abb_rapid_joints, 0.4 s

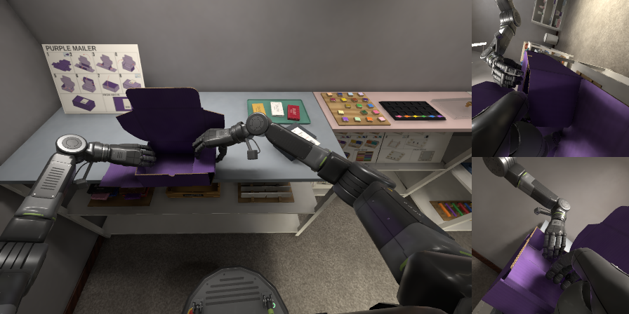R joints 61 22 -62 79 100 -50 -54, 509 60 852, 6 40 -92, 4 92 40, 53, tips 16 9 125, 21 76 125, 4 78 125, -12 74 122, -27 76 109. L joints 38 40 -20 68 100 -80 -120, 547 286 800, 51 -31 -80, 31 94 -17, 0, tips 18 -44 123, 22 -56 126, 4 -54 125, -12 -53 121, -28 -53 110. Torso joints 256. Base. Head -5 47. Camera 105 -7 1340, 63 -6 -77, -8 -100 1
T_ROB_R: MoveAbsJ [60.5,21.6,-62.4,79.1,100.1,-50.3,-53.6], vmax, fine, tool0;
T_ROB_R: g_MoveTo 52.8;
T_ROB_R: Set_thumb [15.6,9.1,124.5];
T_ROB_R: Set_index [20.9,76.4,125.4];
T_ROB_R: Set_middle [3.8,77.6,125.0];
T_ROB_R: Set_ring [-12.4,73.7,121.8];
T_ROB_R: Set_little [-27.4,76.2,109.4];
T_ROB_L: MoveAbsJ [38.3,40.1,-19.7,68.3,99.6,-79.9,-120.1], vmax, fine, tool0;
T_ROB_L: g_MoveTo 0.0;
T_ROB_L: Set_thumb [18.1,-43.7,122.9];
T_ROB_L: Set_index [22.4,-55.9,126.3];
T_ROB_L: Set_middle [4.3,-54.0,124.9];
T_ROB_L: Set_ring [-12.2,-53.4,120.8];
T_ROB_L: Set_little [-27.8,-52.8,109.8];
Set_torso [256.1];
Set_base [0.0,0.0,0.0];
Set_head [-4.7,46.6];

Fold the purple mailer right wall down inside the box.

T_ROB_R: MoveAbsJ [60.9,21.0,-62.9,78.4,99.6,-50.6,-53.5], vmax, fine, tool0;
T_ROB_R: g_MoveTo 35.5;
T_ROB_R: Set_thumb [15.8,20.8,124.0];
T_ROB_R: Set_index [21.1,71.6,124.8];
T_ROB_R: Set_middle [3.8,72.7,124.6];
T_ROB_R: Set_ring [-12.4,73.3,121.7];
T_ROB_R: Set_little [-27.4,75.9,109.4];
T_ROB_L: MoveAbsJ [37.9,39.7,-20.0,67.3,99.3,-79.7,-121.1], vmax, fine, tool0;
T_ROB_L: Set_thumb [18.9,-67.8,110.8];
T_ROB_L: Set_index [19.7,-36.9,118.2];
T_ROB_L: Set_middle [4.7,-47.0,121.5];
T_ROB_L: Set_ring [-11.7,-51.5,120.2];
T_ROB_L: Set_little [-27.4,-50.7,108.5];
Set_base [-0.1,-0.1,0.0];
